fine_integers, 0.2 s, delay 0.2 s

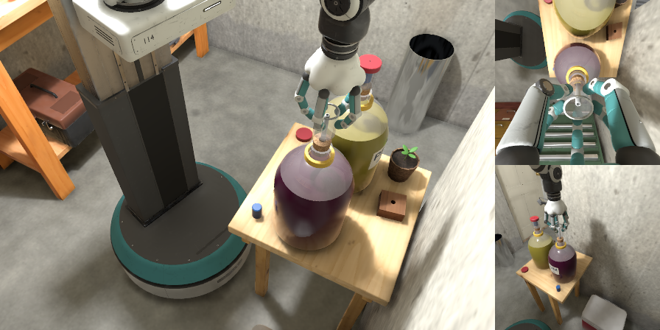R 561 78 402, 1 0 -100, 80 -60 0, 39, tips 0 -26 146, 26 -8 146, 17 23 146, -17 23 146, -26 -8 146. Base. Camera 863 -427 964, -45 43 -78, 70 71 -1
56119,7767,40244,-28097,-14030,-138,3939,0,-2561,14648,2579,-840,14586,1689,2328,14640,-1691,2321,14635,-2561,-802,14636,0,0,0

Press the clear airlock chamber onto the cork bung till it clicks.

56079,7728,39586,-28099,-14033,-156,2362,0,-8,13097,-576,115,12553,-476,-513,12385,257,-626,12386,673,287,12385,-5,-10,1
